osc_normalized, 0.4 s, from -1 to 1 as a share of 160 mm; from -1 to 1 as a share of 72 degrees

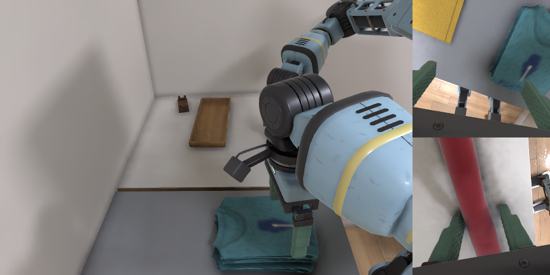R 336 -415 14, 0 1 -100, -98 19 0, 46. L 484 92 229, 0 0 -100, 0 -100 0, 110. Base. Camera 621 466 656, -5 -83 -56, -99 11 -8

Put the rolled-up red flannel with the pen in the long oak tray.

[0.000, 0.000, -0.003, 0.000, 0.000, 0.000, 0.35, 0.000, 0.000, 0.000, 0.000, 0.000, 0.000, -1.00, 0.000, 0.000, 0.000]
